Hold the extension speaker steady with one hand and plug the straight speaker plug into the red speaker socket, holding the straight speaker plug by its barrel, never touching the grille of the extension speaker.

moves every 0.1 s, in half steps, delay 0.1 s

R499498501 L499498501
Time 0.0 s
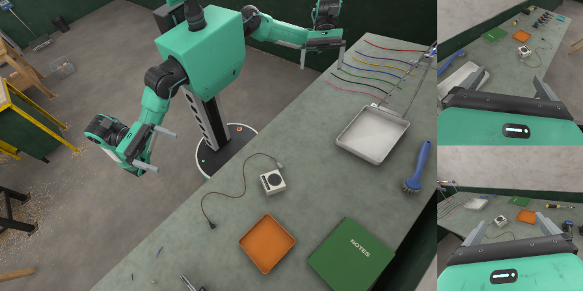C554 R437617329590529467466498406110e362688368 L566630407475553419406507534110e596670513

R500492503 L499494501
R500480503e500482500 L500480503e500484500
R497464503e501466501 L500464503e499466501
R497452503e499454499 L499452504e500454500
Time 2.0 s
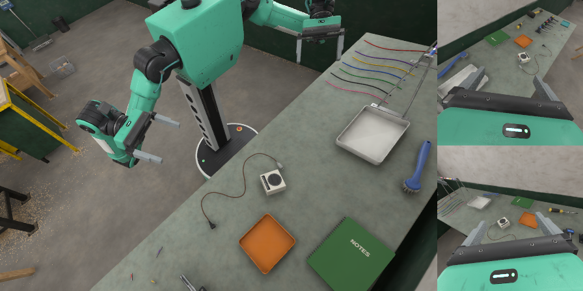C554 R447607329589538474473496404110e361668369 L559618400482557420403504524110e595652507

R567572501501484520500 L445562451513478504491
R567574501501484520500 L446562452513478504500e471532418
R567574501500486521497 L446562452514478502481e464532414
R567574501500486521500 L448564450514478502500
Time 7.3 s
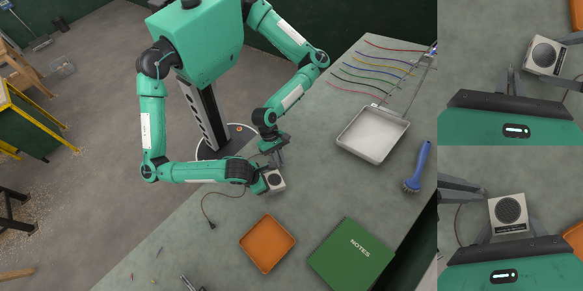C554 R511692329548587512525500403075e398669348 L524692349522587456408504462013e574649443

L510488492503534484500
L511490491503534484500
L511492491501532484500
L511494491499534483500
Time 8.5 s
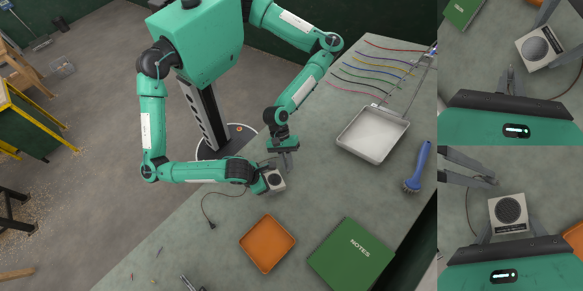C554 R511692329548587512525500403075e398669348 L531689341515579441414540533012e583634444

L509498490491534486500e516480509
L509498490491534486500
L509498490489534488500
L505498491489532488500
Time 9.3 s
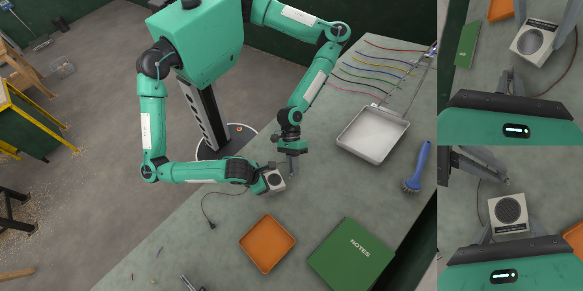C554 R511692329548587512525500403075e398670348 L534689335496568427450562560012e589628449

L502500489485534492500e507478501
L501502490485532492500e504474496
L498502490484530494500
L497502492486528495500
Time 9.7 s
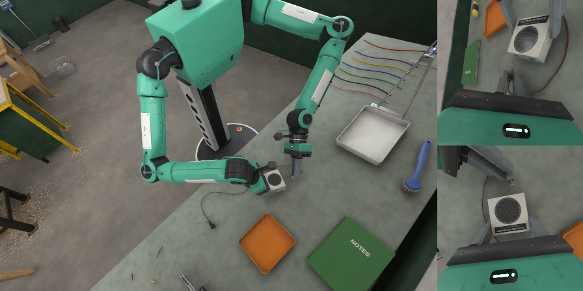C554 R511692329548587512525500403075e398669348 L535690332481561423470571564012e591624449

L494502492490524496500
L488504492494516497500
L484506494496510499500
L487504499e493512493
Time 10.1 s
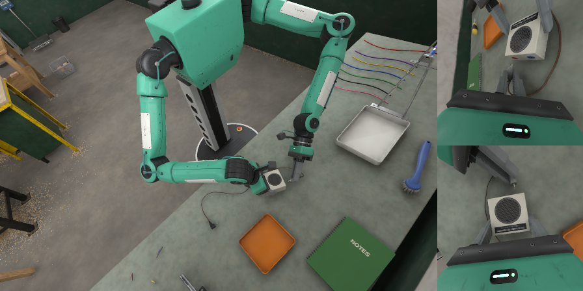C554 R511692329548587512525500403075e398669348 L533691330469555423483577562012e590620447

L495500503e497514500
Le499506499
L499498501
L499498501
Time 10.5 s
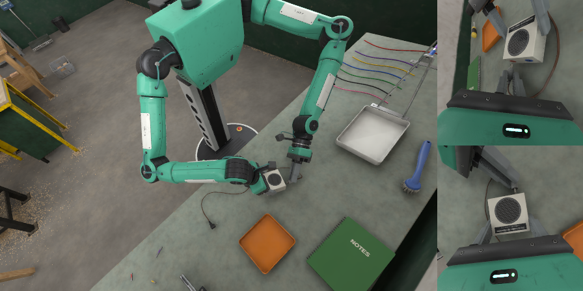C554 R511692329548587512525500403075e398670348 L532692329467555423485577562012e590623447

hold
hold
hold
L499502501
L496504502
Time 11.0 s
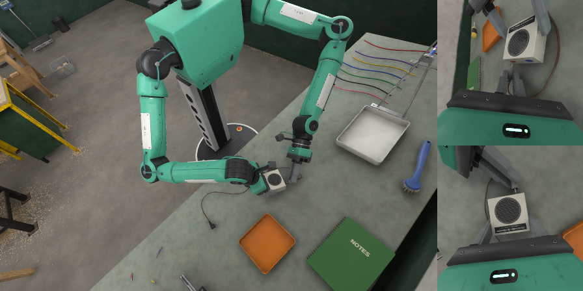C554 R511692329548587512525500403075e398670348 L531692329467555423485577562012e589623446

L494502500
hold
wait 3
L499498501
hold
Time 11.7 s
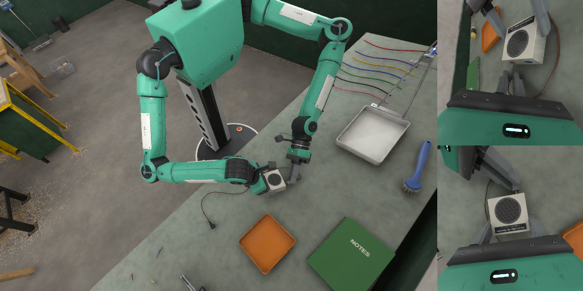C554 R511692329548587512525500403075e398670348 L531693329467555423485577562012e589624446

L496498502
L495498503
L493498502
R501498501 L493498502
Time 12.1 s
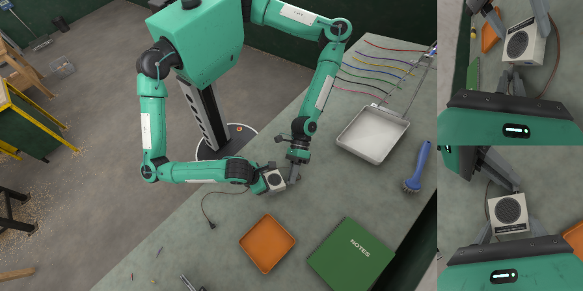C554 R511692329548587512525500403075e398670348 L530693329467555423485577562012e589624446

R503498503 L492498500
R504498504 L487498499
R507498504 L484498499499502501500
R509498505 L482498500
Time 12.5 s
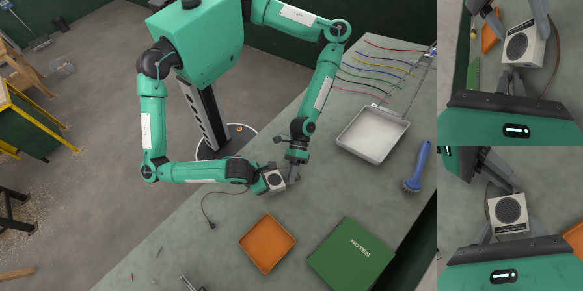C554 R511692329548587512524500403075e399670348 L529693328468555423485577561012e588625446

R512498505 L479498500
L477498498
R510498507 L479498500
R507498507 L483498501
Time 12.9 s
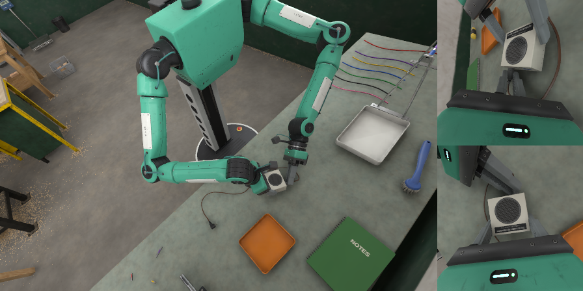C554 R512692329548587512524500403075e399670348 L528693328468555422484578561012e588627445

R505500507 L489498503
R502500504 L493498505
R499498504 L497498506
R497498503 L500498506
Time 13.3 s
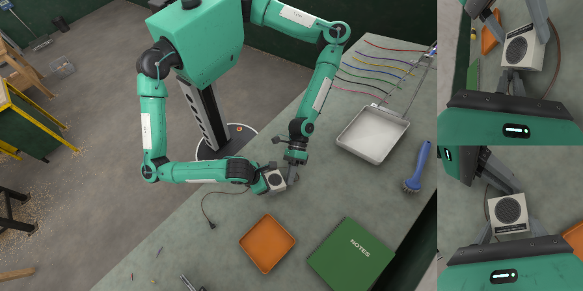C554 R511692329548587512524500403075e399670348 L528693328468555423485578561012e588626445

hold
hold
L502498504500500500510
L502498504500500500507
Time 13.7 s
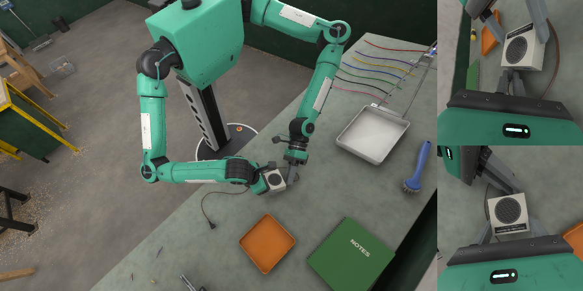C554 R511692329548587513525500403075e398670348 L528693328467554423485578561012e588626445

R499498501
hold
R500498503500500500516 L505492510
L514482523
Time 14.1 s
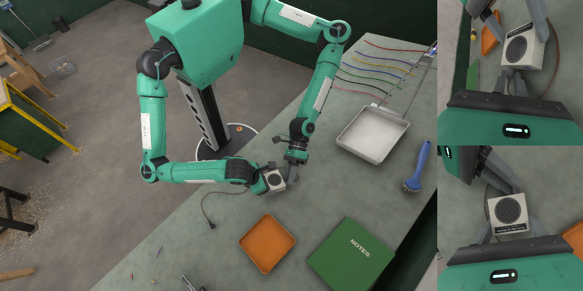C554 R511692329548587512525500403075e398670348 L528693328467554423485578561019e588626445

R496488502500500500516 L522466536499500499522
R484468499 L527452545
R474448496499500501506 L527446545500500500532e532444534
R470438495e488480486 L522448538
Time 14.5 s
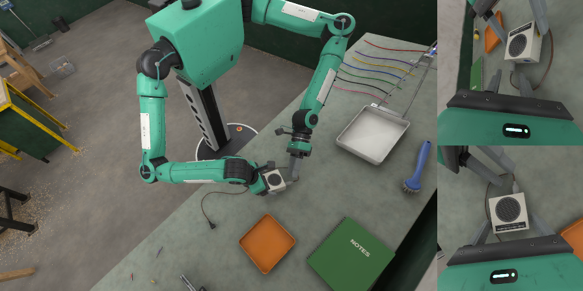C554 R510689329549587513525500403092e397668347 L532687334467554423485578561041e593622452

R470436492500500500505e491482486 L517452532500500500510
R474442496 L513460525
R479448497500500500503 L508470518
R483456498 L503484511
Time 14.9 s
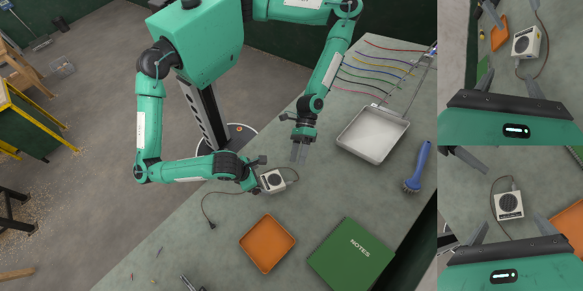C554 R503676327548587512525500403103e394664344 L537677341467554423485578561070e599612458

R490468499
hold
hold
hold
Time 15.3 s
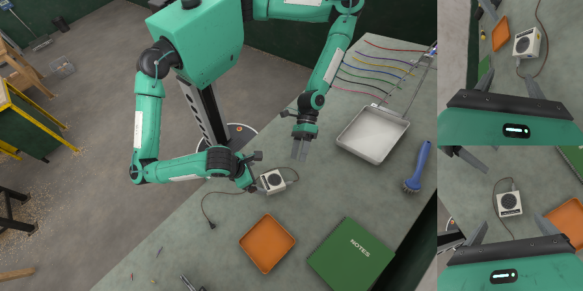C554 R501670326548587512525500403106e393661342 L537675342467554423485578561070e599610459

hold
hold
hold
hold
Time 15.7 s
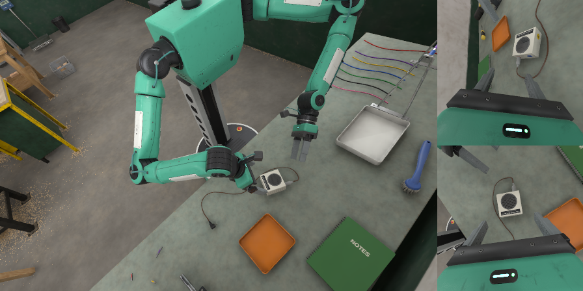C554 R501670327548587512525500403106e393661342 L537675342467554423485578561070e599610459

hold
hold
hold
hold
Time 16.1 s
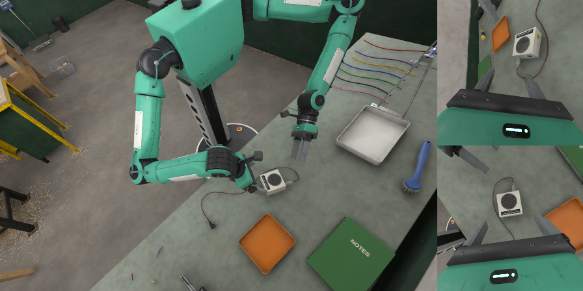C554 R501670327548587512525500403106e393661342 L537675342467554423485578561070e599610459

done
